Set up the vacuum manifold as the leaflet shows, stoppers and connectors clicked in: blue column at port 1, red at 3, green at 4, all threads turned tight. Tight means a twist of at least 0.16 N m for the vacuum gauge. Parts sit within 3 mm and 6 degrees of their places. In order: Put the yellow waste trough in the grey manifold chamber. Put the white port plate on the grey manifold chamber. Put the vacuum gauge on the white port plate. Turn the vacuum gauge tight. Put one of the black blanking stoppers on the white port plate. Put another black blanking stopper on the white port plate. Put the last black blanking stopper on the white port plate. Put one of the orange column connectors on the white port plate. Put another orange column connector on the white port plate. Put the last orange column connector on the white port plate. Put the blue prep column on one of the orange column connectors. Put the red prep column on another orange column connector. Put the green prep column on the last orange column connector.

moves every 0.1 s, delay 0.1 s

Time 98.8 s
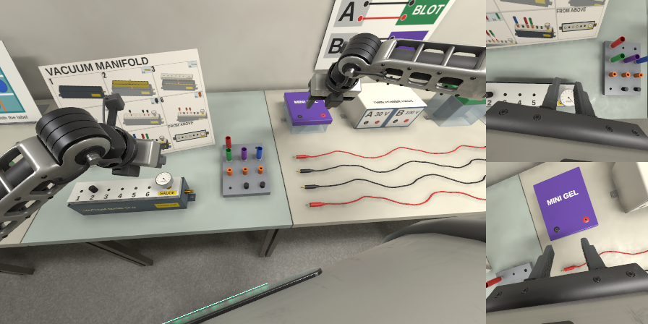C554 R559597371502589546600500495050e611537298 L456597322509587548598500481025e399572253 E482554

L551516501500518500500
L551521500500518499500
L550524500500518499500
L548527500500517500500
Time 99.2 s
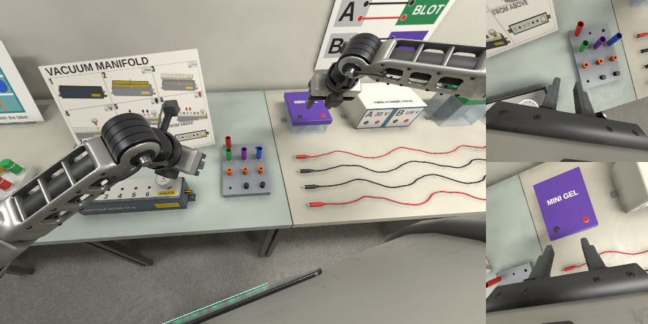C554 R559597371502589546600500495050e611537298 L478605322522588543589500455025e410576260 E482554

L547529499500516500500
L545529499500514499500
L541528499500512499500
L530524499501508500500
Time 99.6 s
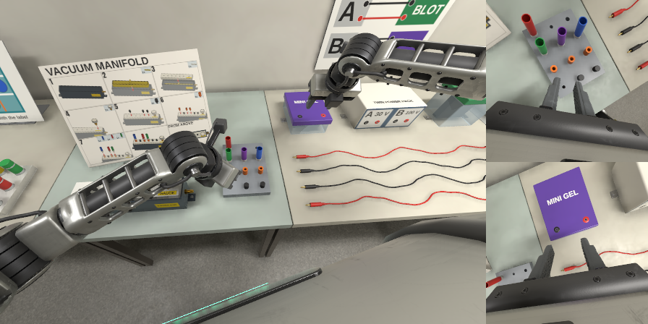C554 R559597371502589545600500495050e611537298 L498617322531588537576500436025e422580265 E482554

L519517500501504500500
L509509500500502500500
hold
hold
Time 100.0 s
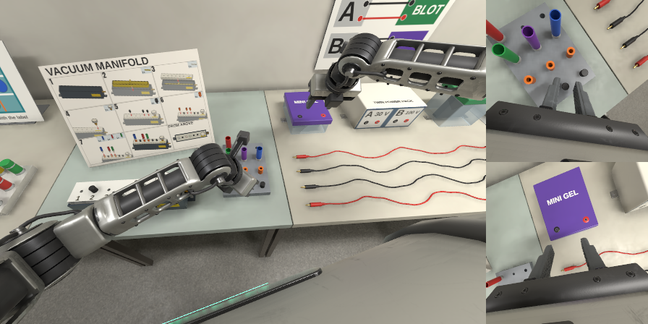C554 R559597371502589545600500495050e611537298 L506623322533588535572501431025e426581265 E482554

hold
hold
L499506500
L499512500500500500497
L500514500
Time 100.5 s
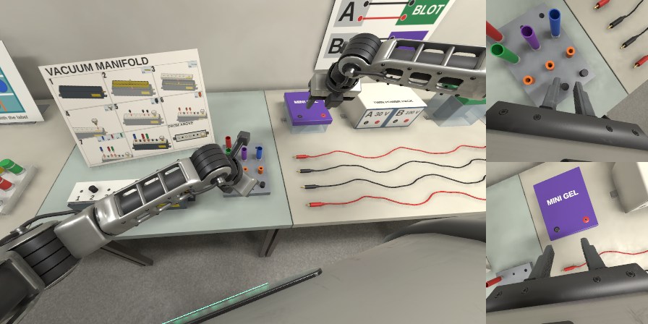C554 R559597371502589545600500495050e611537298 L505625322533588535572500431025e426582264 E482554

L500511500
L500507500
hold
hold
